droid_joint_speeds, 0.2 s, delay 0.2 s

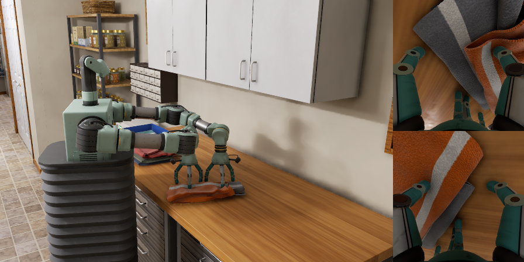R joints 83 -2 -98 82 -133 110 144, 456 62 24, -1 -16 -99, 8 98 -16, 116, tips 0 -67 147, 57 33 146, -57 33 146. L joints 85 12 -100 59 -108 86 -74, 611 52 25, -1 -14 -99, -8 -99 14, 138, tips 0 78 146, 66 -38 147, -66 -39 147. Torso joints 480. Base. Camera 243 -1589 765, 14 95 -28, 99 -15 1

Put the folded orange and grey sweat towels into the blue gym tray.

[0.00, 0.00, 0.00, 0.00, 0.00, 0.00, 0.00, 0.17, 0.000, 0.000, 0.000, 0.000, 0.000, 0.000, 0.000, 0.000, 0.000, 0.00, 0.00, 0.00, -0.01, 0.00, 0.00, -0.01, 0.05, 0.000, -0.006, 0.001, 0.000, 0.000, 0.000, 0.000, 0.000, 0.000, 0.000, 0.000, 0.000, 0.00]
